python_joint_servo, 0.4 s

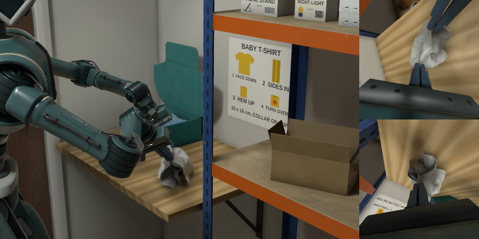R joints 58 28 -82 107 -154 66 18, 499 -8 103, 60 29 -74, -77 47 -43, 2. L joints 63 36 -79 103 46 -66 -33, 527 87 105, 47 -22 -86, -85 16 -51, 2. Torso joints 437. Base. Camera 108 -1557 754, 25 92 -31, 96 -27 -1
right.servo_j([1.009, 0.493, -1.434, 1.876, -2.686, 1.148, 0.314])
right.gripper.move(0.002)
left.servo_j([1.100, 0.630, -1.387, 1.793, 0.808, -1.145, -0.578])
left.gripper.move(0.002)
torso.move(0.437)
base.move(0.000, 0.000, 0.000)

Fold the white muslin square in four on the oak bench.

right.servo_j([0.969, 0.490, -1.473, 1.918, -2.767, 1.165, 0.379])
right.gripper.move(0.000)
left.servo_j([1.051, 0.674, -1.405, 1.867, 0.746, -1.137, -0.529])
